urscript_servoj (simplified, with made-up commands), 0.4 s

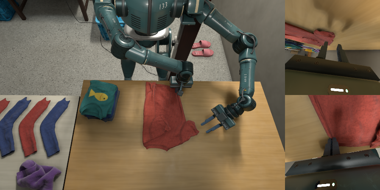R joints 95 -18 -111 69 -76 70 -96, 384 170 22, -1 2 -100, 0 -100 -2, 3. L joints 71 54 -78 67 -55 55 -67, 605 283 60, 35 -66 -66, 89 46 0, 30. Torso joints 329. Base. Camera 817 -41 859, -43 2 -90, 0 100 2
right: servoj([1.6639, -0.3159, -1.9346, 1.2117, -1.3299, 1.2241, -1.6686])
right: rq_move(248)
left: servoj([1.2309, 0.9362, -1.3564, 1.1693, -0.9647, 0.9663, -1.1677])
left: rq_move(185)
set_torso([0.329])
set_base([0.000, 0.000, 0.0000])

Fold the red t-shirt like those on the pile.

right: servoj([1.6636, -0.3170, -1.9351, 1.2107, -1.3298, 1.2245, -1.6686])
left: servoj([1.2150, 0.9478, -1.3485, 1.1820, -0.9523, 0.9396, -1.1586])
set_base([0.000, 0.000, -0.0001])
